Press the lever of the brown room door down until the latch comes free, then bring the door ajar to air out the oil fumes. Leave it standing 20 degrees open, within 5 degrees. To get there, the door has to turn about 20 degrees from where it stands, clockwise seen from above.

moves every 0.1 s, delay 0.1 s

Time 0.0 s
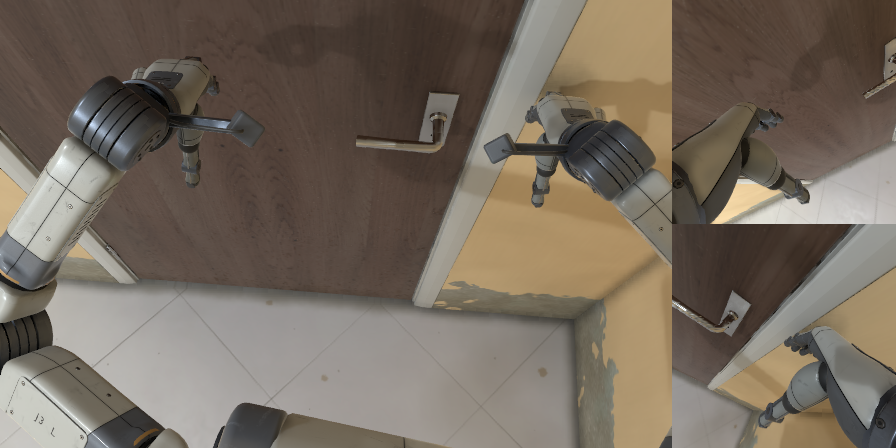C568 R564695351500600500508500600096t515488623i521606624m504606625r487607622l472604602e609675285 L461672347500600499492499400096t515512623i521394624m504394625r487393622l472396602e418662285

hold
Lt507496501i500497499m500499500
Lt537473501i501491496m500491499r500496499
Lt558443487i503475486m500478495r498487495l497496497
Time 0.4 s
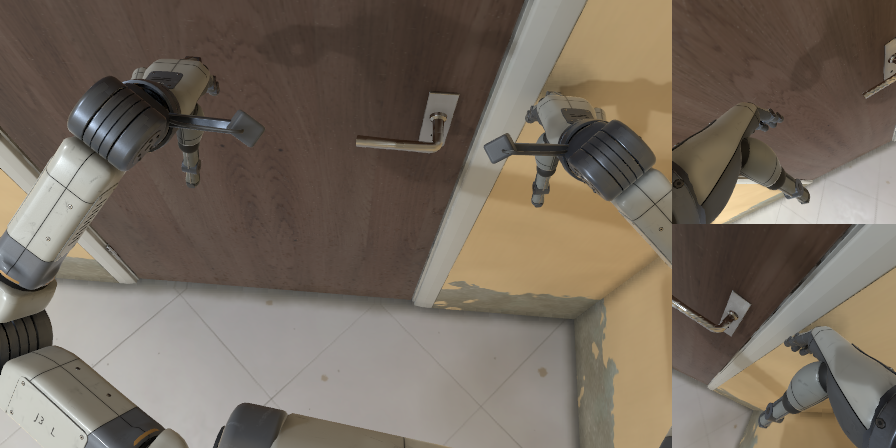C568 R564695351500600500508500600096t515488623i521606624m504606625r487607622l472604602e609675285 L461672347500600499492499400096t516511623i521394624m504394625r487393622l472396602e418662285

Lt550418467i505470479m500461483r496472485l494491493
Lt511412453i505470475m500464479r496469480l490484486
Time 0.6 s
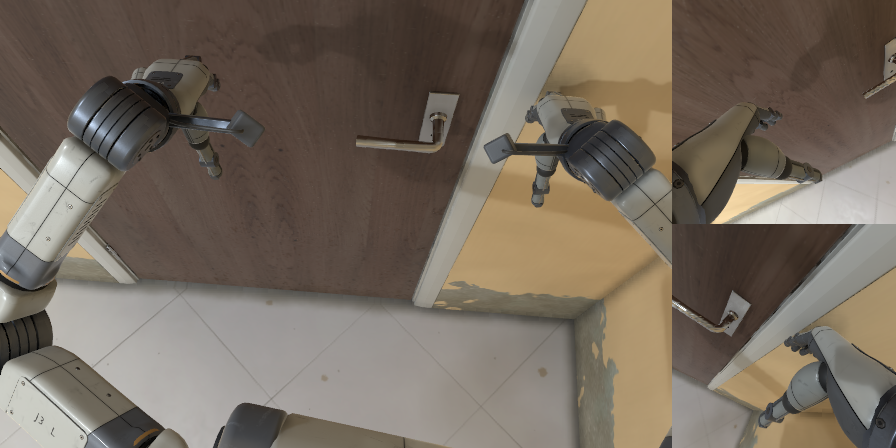C568 R564695351500600500508500600096t515488623i521606624m504606625r487607622l472604602e609675285 L461672347500600499492499400089t552488624i522385620m504384624r487388620l471395602e418662285

Lt486438463i503484485r497479484l491484485
Li501495495m501491491l494492492
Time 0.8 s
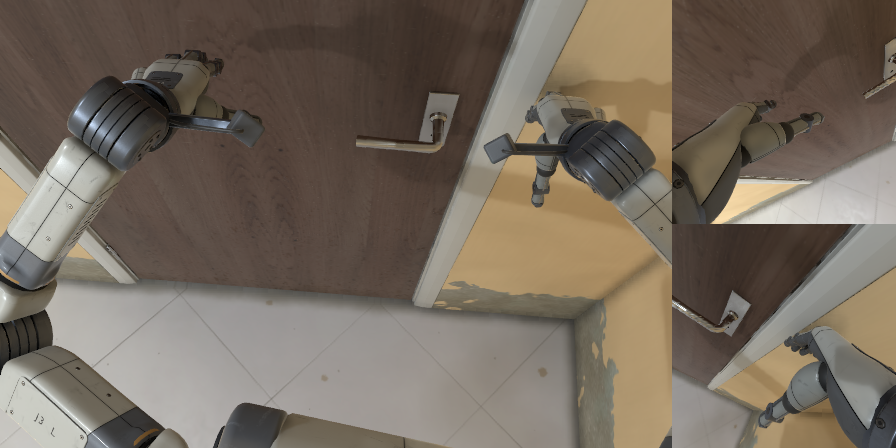C568 R564695351500600500508500600096t515488623i521606624m504606625r487607622l472604602e609675285 L461672347500600499492499400055t580430594i525365606m504356611r484366608l467389598e418662285

Lt488491496i500501501m501498498l497497497
Li499520512m500511509r500504504l499500500
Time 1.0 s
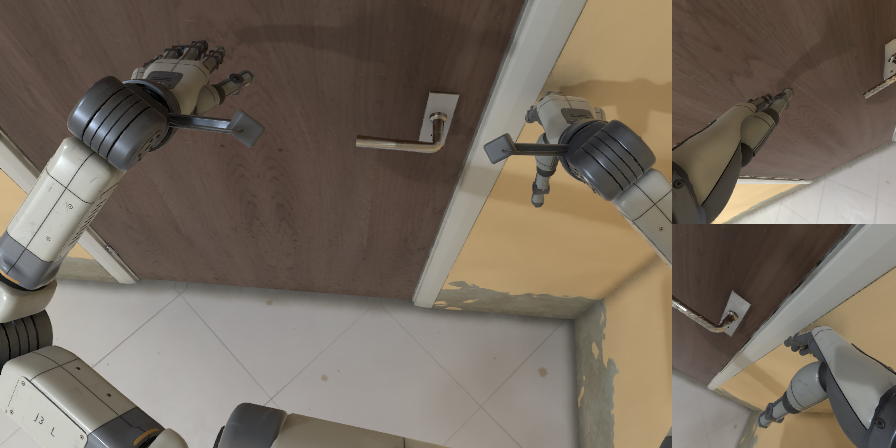C568 R564695351500600500508500600096t515488623i521606624m504606625r487607622l472604602e609675285 L461672347500600499492499400033t564401577i526359600m504348604r483358601l462381590e418662285

Lt501502502i497542511m500537517r502523513l501508505
Lt504504503i497552501m500555510r503547513l505529510
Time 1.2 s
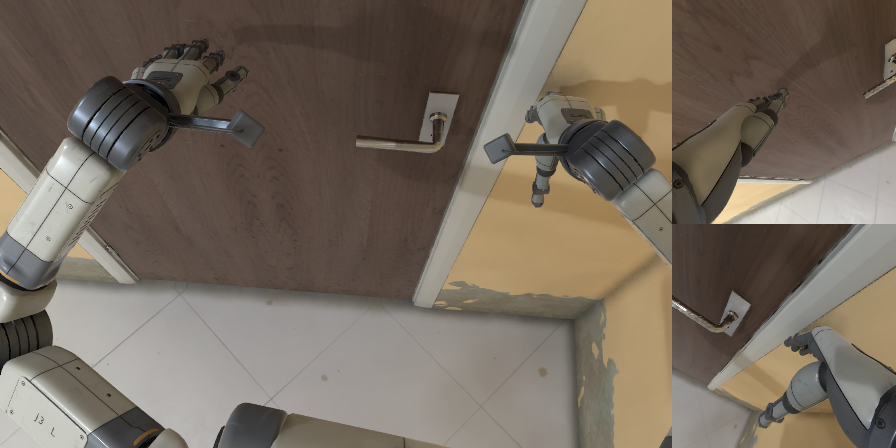C568 R564695351500600500508500600096t515488623i521606624m504606625r487607622l472604602e609675285 L461672347500600499492499400027t559399576i526365606m505350605r483359601l461381590e418662285

Lt505505503i498538492m500553498r503549503l506543503
Lr502537494l505536496
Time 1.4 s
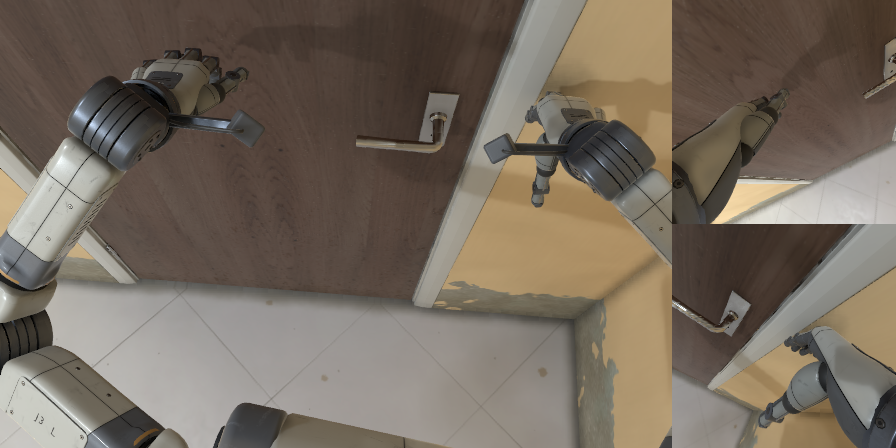C568 R564695351500600500508500600096t515488623i521606624m504606625r487607622l472604602e609675285 L461672347500600499492499400000t561401578i524401613m505384619r485383614l463393598e418662285

Ll502519493
Li500502499m500504498
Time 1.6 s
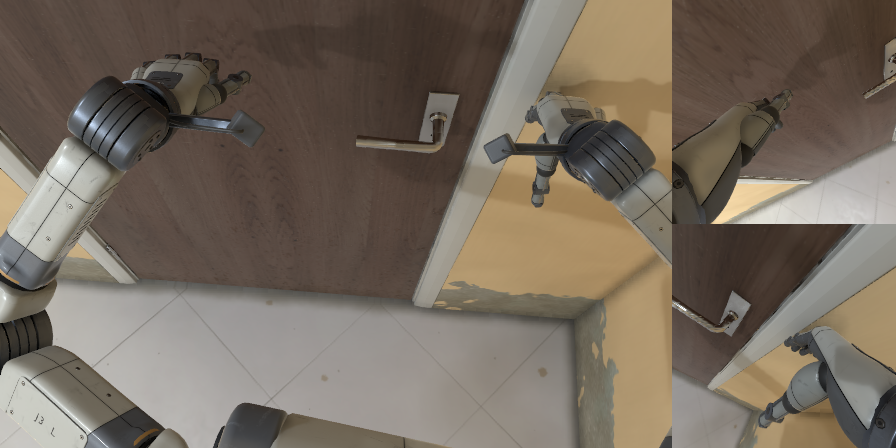C568 R564695351500600500508500600096t515488623i521606624m504606625r487607622l472604602e609675285 L461672347500600499492499400000t564404580i523418606m504412613r486413610l467423596e418662285

Li500501499r500504497l501504497
R503500496 L507505501504499499500
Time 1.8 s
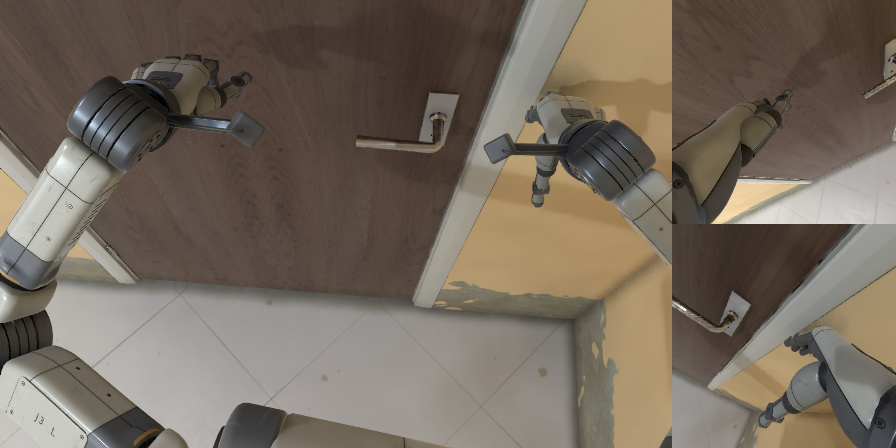C568 R564695351500600500508500600096t515488623i521606624m504606625r487607622l472604602e609675285 L461672347500600499492499400000t564404580i523419605m504415612r487419608l467429593e418662285

R508501491 L517512503510498496500
R515501484501499501500 L529520504517499493500
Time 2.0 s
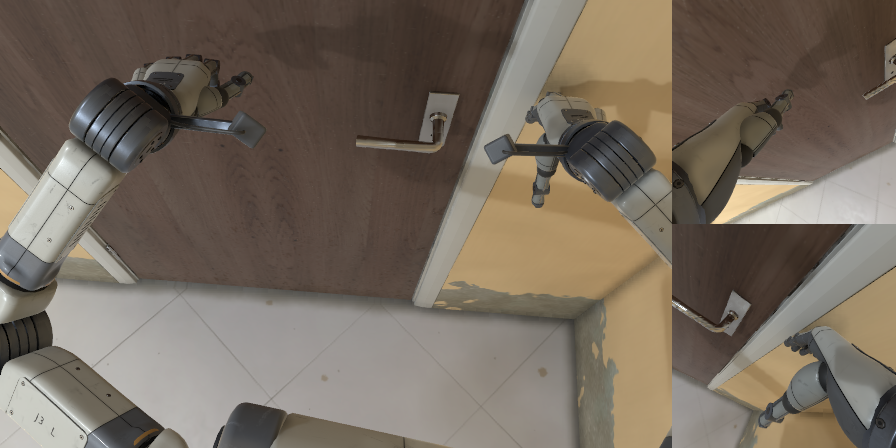C568 R564695350500600500508500600096t515488623i521606624m504606625r487607622l472604602e610675284 L462673347501600501493502400000t564404580i523420605m504416611r487421606l469431592e418663285

R520501479501498502500 L540527505524500490500
R522501476501498502500 L546531505526504489500
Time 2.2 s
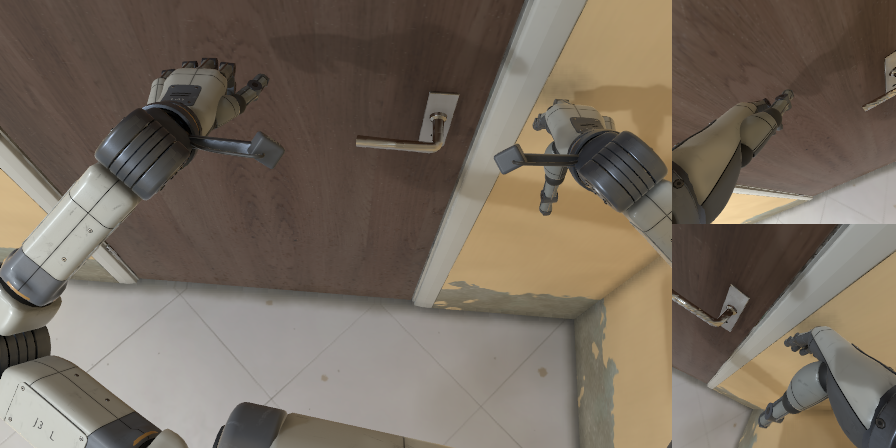C568 R567696347499600501507499600096t515488623i521606624m504606625r487607622l472604602e613675281 L468677349506599514494514401000t564404580i523420605m504416611r487422605l469432591e417666282

R523501475501499502500 L549533505527509489500
R523501475501499502500 L547532504526511491500
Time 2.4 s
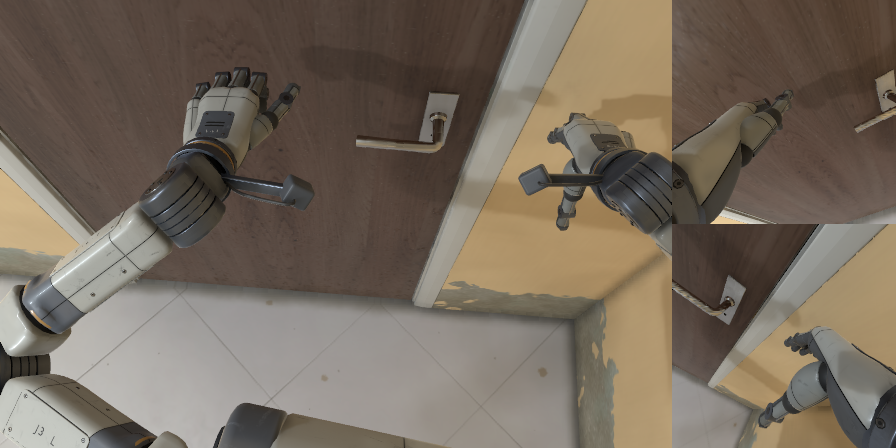C568 R572696342498600502506498600096t515488623i521606624m504606625r487607622l472604602e619675274 L479684350514594532494533406000t564404580i523420605m504416611r487422605l468432591e416671278

R523501476500498502500 L548534504524512494500
R520500479500498502500 L548535505522508496500
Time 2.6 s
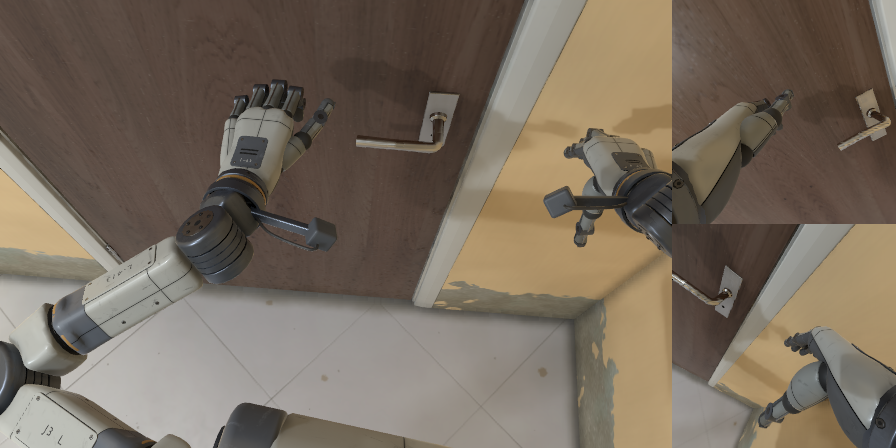C568 R577696337496600503505497600096t515488623i521606624m504606625r487607622l472604602e624674266 L489691352523585547489551414000t564404580i523420605m504416611r487422605l468432591e417679276

R515500484501499502500 L547534505520502497500
R509500490 L547536505518495496500e553562493
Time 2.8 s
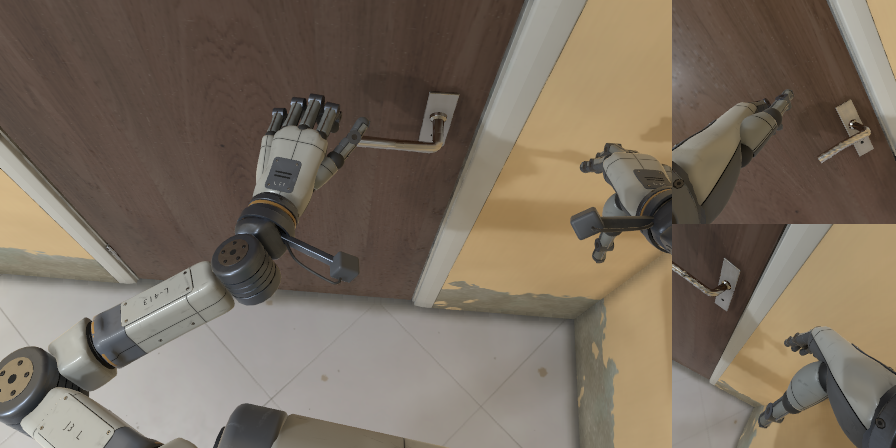C568 R581696332494600503504497600096t515488623i521606624m504606625r487607622l472604602e628671258 L500698353530576558485564425000t564404580i523420605m504416611r487422605l468432591e422690275

R504500496 L547536506516490494500e565559488
L540529505512488493500e563545486
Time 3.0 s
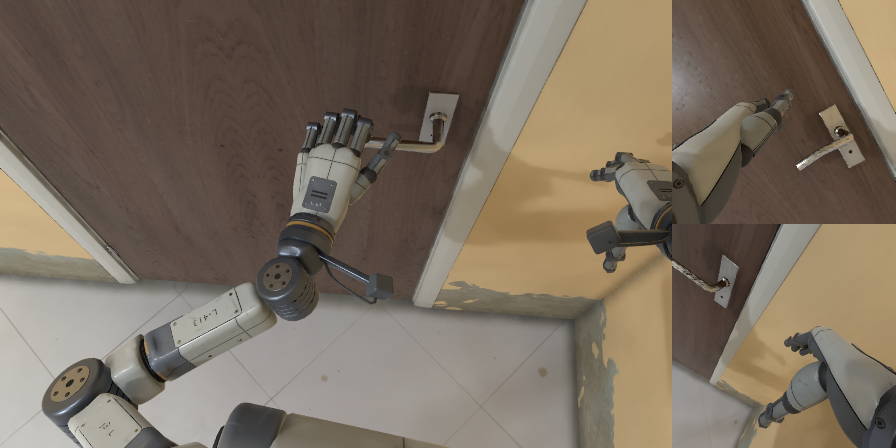C568 R583696330494600504504496600096t515488623i521606624m504606625r487607622l472604602e629669254 L511706354531566568489574433000t564404580i523420605m504416611r487422605l468432591e433704274

L533523503508489493500e554530489
L520512502505492495500
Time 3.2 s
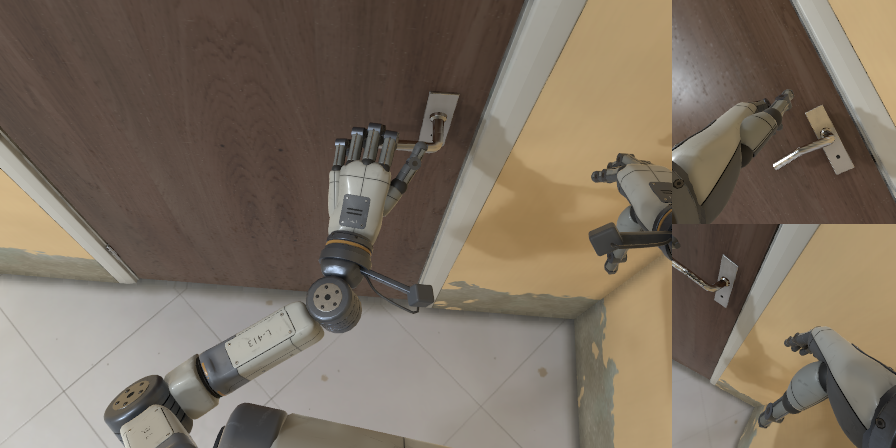C568 R584696329493600504504496600096t515488623i521606624m504606625r487607622l472604602e629669253 L520713355528558576499580440000t564404580i523420605m504416611r487422605l468432591e447714271

L508504501
hold
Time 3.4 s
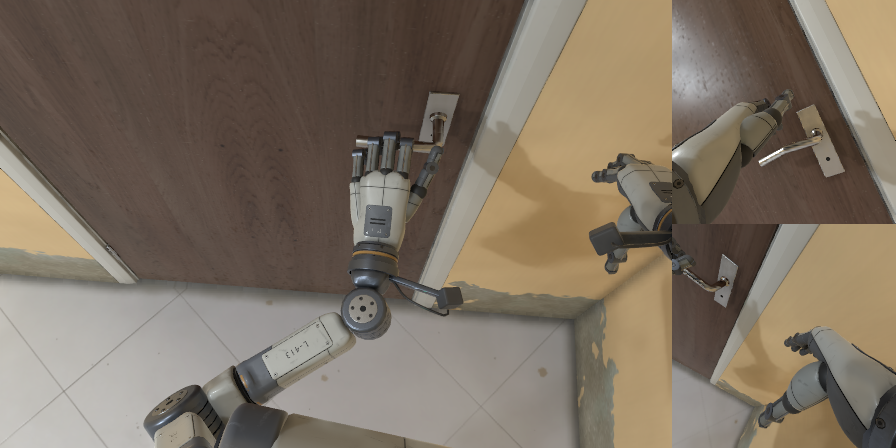C568 R584696329493600504504496600096t515488623i521606624m504606625r487607622l472604602e629669253 L525716356525554580506582443000t564404580i523420605m504416611r487422605l468432591e455718269

hold
hold
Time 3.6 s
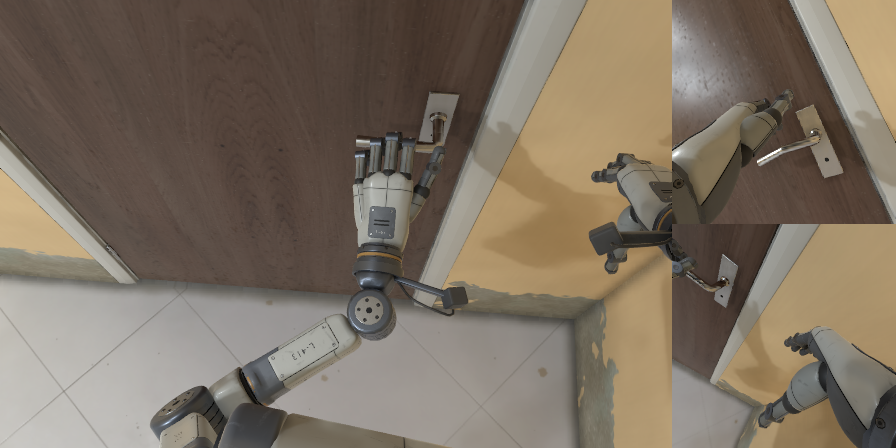C568 R584696329493600504504496600096t515488623i521606624m504606625r487607622l472604602e629669253 L525716356525554581507582443000t564404580i523420605m504416611r487422605l468432591e456718269

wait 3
L499500501
hold
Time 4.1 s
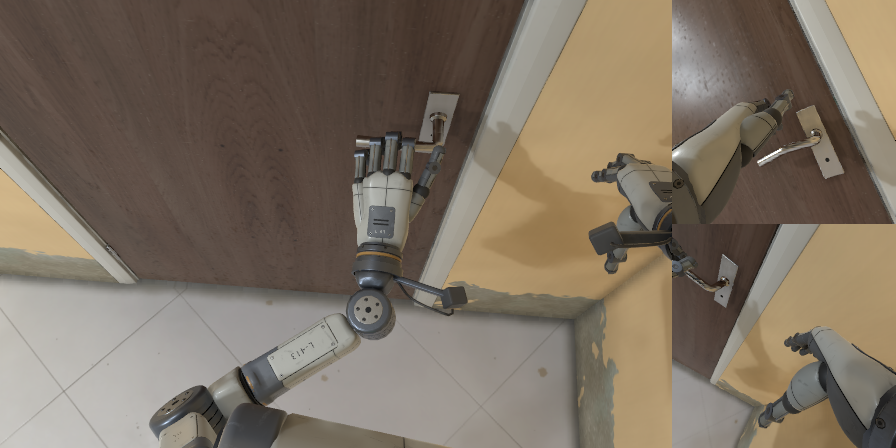C568 R584696329493600504504496600096t515488623i521606624m504606625r487607622l472604602e629669254 L525716356525554581506582443000t564404580i523420605m504416611r487422605l468432591e456718269

hold
L500500502
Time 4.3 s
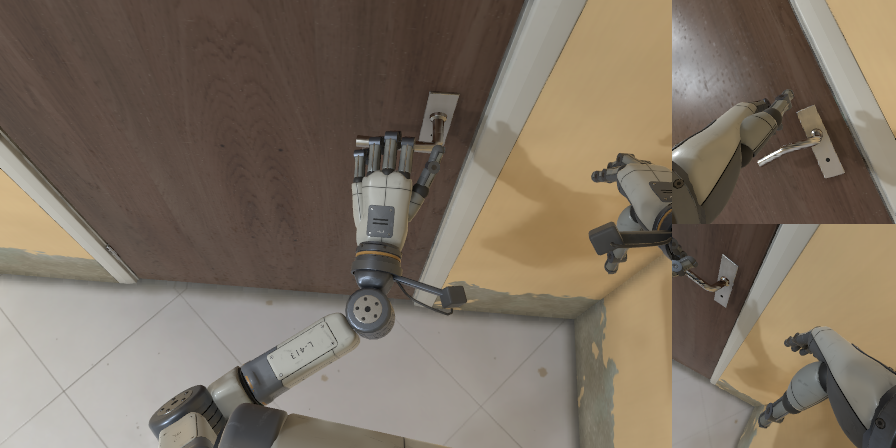C568 R584696329493600504504496600096t515488623i521606624m504606625r487607622l472604602e629669254 L525716356525554581506582443000t564404580i523420605m504416611r487422605l468432591e456718269

L502501514
L503503528
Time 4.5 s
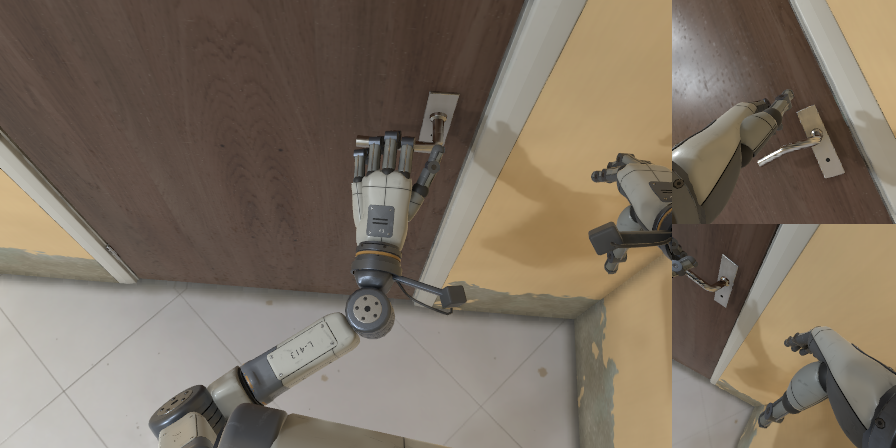C568 R584696329493600504504496600096t515488623i521606624m504606625r487607622l472604602e629669254 L525716356525554581506582443000t564404580i523420605m504416611r487422605l468432591e456718269

L503507534
L503510531
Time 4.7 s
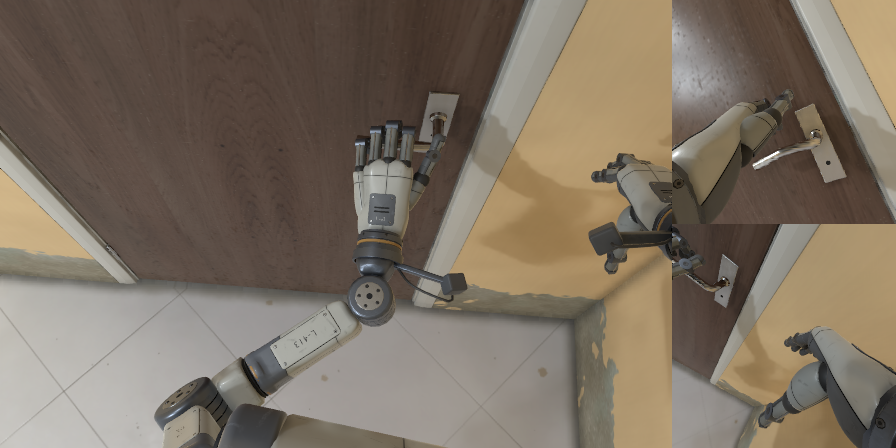C568 R584696329493600504504496600096t515488623i521606624m504606625r487607622l472604602e629669254 L525716362525554581506582443000t564404580i523420605m504416611r487422605l468432591e458717273

L502516522
L501521511
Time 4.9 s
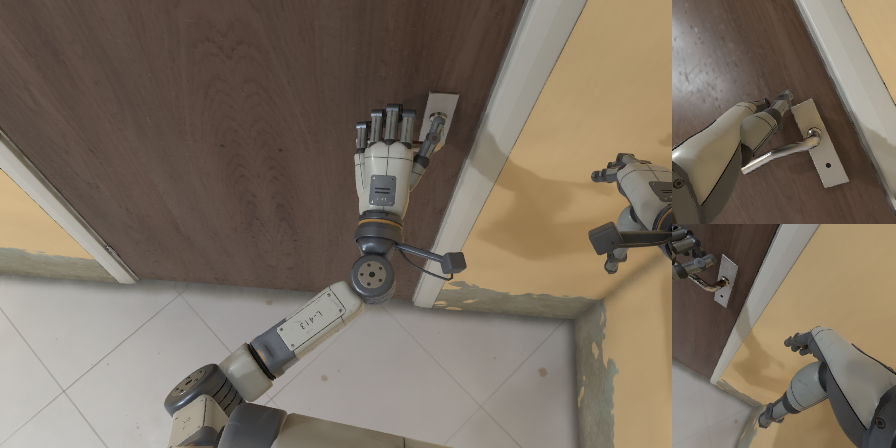C568 R584696329494600504504496600096t515488623i521606624m504606625r487607622l472604602e629669254 L526719369525554581506582443000t564404580i523420605m504416611r487422605l468432591e461716276

L501523504500500497500
L503522501500500494500
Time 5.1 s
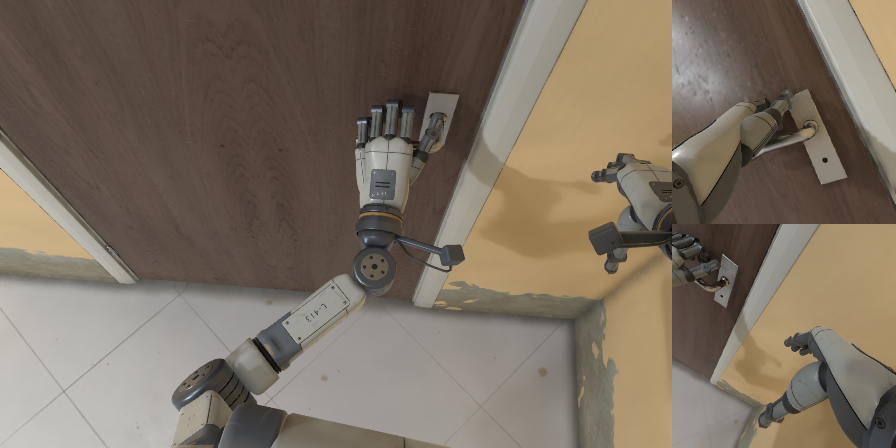C568 R584696329493600504504496600096t515488623i521606624m504606625r487607622l472604602e629669254 L526723372525554581506582443000t564404580i523420605m504416611r487422605l468432591e463716277

L504516499499500489500
L505510499499500485500
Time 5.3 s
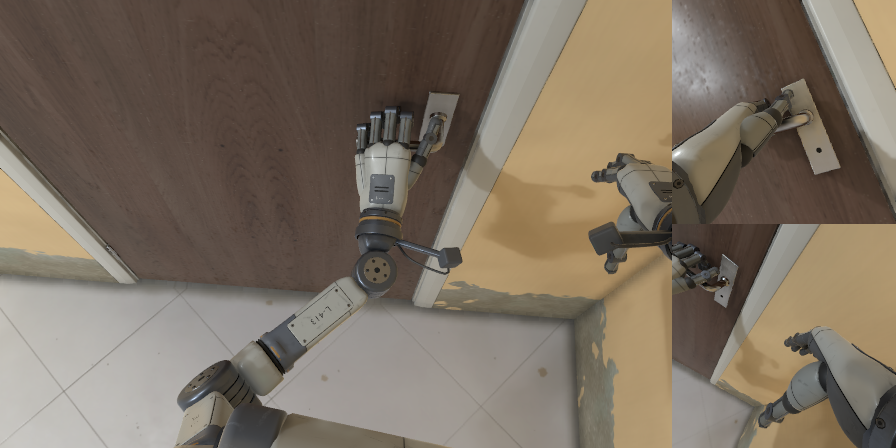C568 R584696329494600504504496600096t515488623i521606624m504606625r487607622l472604602e629669254 L527728372527553581510582443000t564404580i523420605m504416611r487422605l468432591e465716276

L506510499498501482500
L508509499498501481500
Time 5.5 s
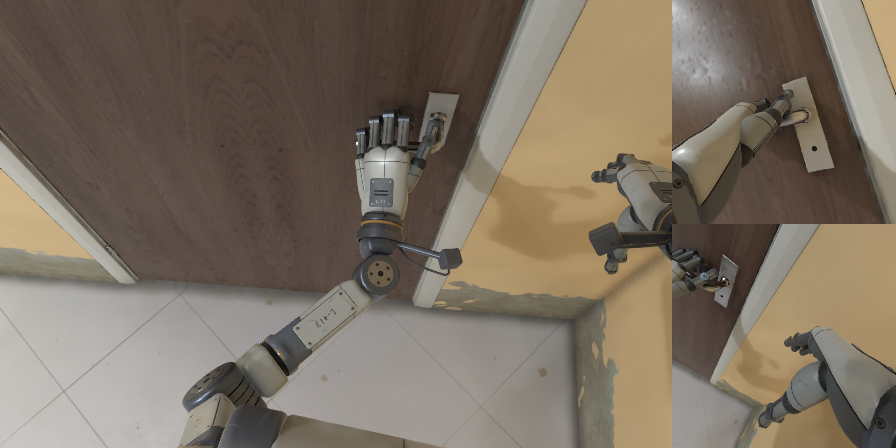C568 R584696329494600504504496600096t515488623i521606624m504606625r487607622l472604602e629669254 L528729372532550580518580443000t564404580i523420605m504416611r487422605l468431591e466717276

L508508499498500481500
L509508499498500481500
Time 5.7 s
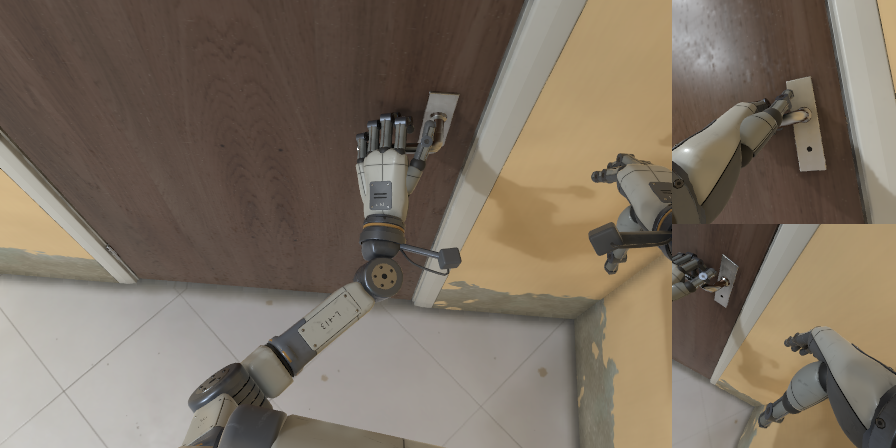C568 R583696329494600504504496600096t515488623i521606624m504606625r487607622l472604602e629669254 L529730372539546580529576442000t564404580i523420605m504416611r487422605l468430591e468717276

L510507499498500481500l500502500
L510506499499501481500
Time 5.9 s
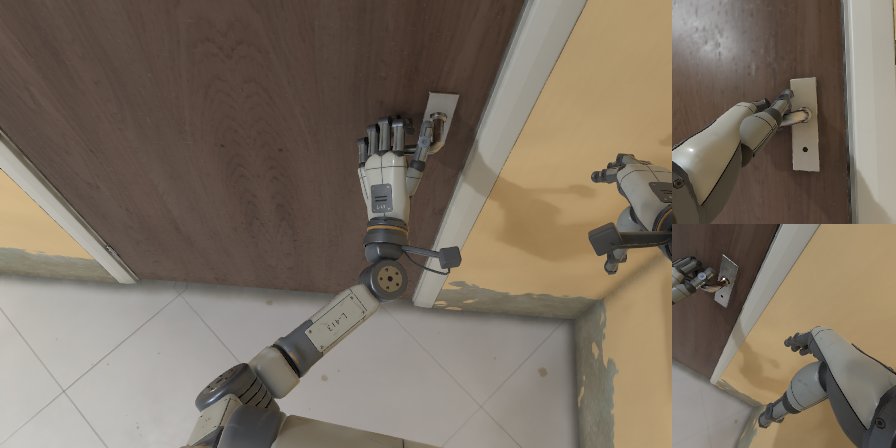C568 R583696329494600504504496600096t515488623i521606624m504606625r487607622l472604602e629669254 L531731372544542579538571441000t564404580i523420605m504416611r487422605l468430591e470717276

L510506499499501481500
L510505497498501482500
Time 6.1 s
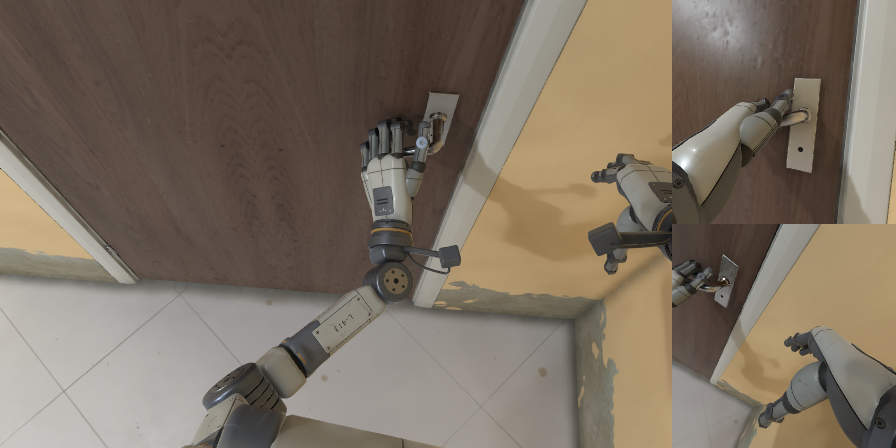C568 R583696329494600504504496600096t515488623i521606624m504606625r487607622l472604602e629669254 L533732372550536579547565440000t564404580i523420605m504416611r487422605l468430591e472717276

L507504489498502488500l500503500
L503504481499503494500
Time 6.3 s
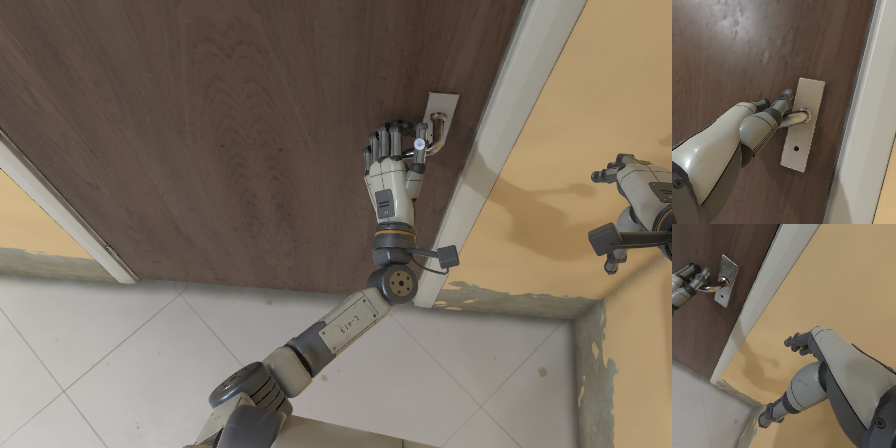C568 R583696329494600504504496600096t515488623i521606624m504606625r487607622l472604602e629669254 L534732372554531578555558440000t564404580i523420605m504416611r487422605l468430591e474717276

L502503484
hold
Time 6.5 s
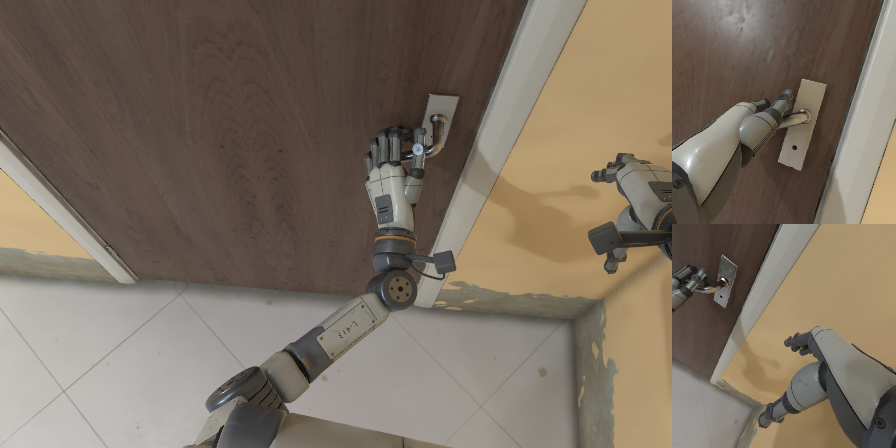C568 R583696330494600504504496600096t515488623i521606624m504606625r487607622l472604602e629669254 L534732369557529577555556438000t564404580i523420605m504416611r487422605l469430591e472718274

Ll500504500
hold
